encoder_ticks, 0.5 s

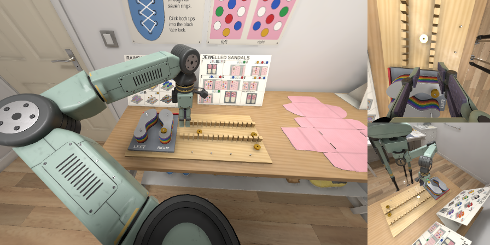R joints -66 111 73 116 63 95 31, 625 20 128, 0 0 -100, -100 -8 0, 40. Torso joints 585. Base. Head 3 45. Camera 237 4 497, 71 4 -71, 5 -100 0
1292,3315,2873,3365,2767,3132,2404,40,585,0,0,2048,2081,2560

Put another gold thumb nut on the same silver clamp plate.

1359,3318,2886,3343,2772,3131,1867,40,585,0,0,2048,2081,2560
